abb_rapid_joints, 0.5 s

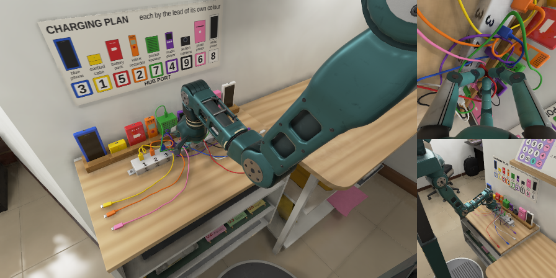R joints -3 14 90 0 -103 3, 560 22 67, 67 0 -75, 75 1 67, 10, tips 0 -13 153, 11 7 152, -11 6 152. Torso joints 763. Base. Camera 10 283 592, 61 -42 -67, -55 -83 1
MoveAbsJ [-3.2,14.0,90.4,-0.2,-102.6,2.7], vmax, fine, tool0;
g_MoveTo 9.6;
Set_thumb [0.0,-13.2,152.5];
Set_index [11.3,6.5,152.1];
Set_middle [-11.2,6.5,152.3];
Set_torso [763.1];
Set_base [0.0,0.0,0.0];

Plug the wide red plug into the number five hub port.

MoveAbsJ [-3.2,14.1,89.8,-0.2,-102.0,2.7], vmax, fine, tool0;
g_MoveTo 10.0;
Set_thumb [0.0,-13.1,152.5];
Set_index [11.5,7.1,152.3];
Set_middle [-11.4,7.0,152.6];
